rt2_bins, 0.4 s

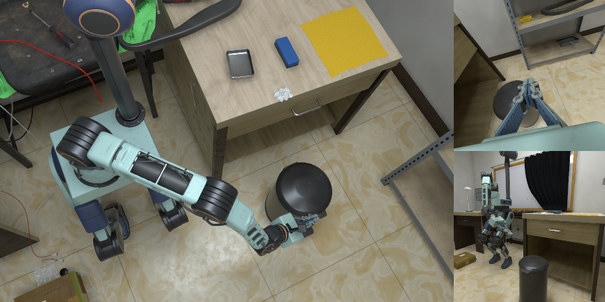R 418 582 619, 0 84 -54, 100 1 0, 0. Camera 508 117 2010, -31 20 -93, 43 90 5

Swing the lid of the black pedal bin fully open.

0 128 128 109 128 128 128 255
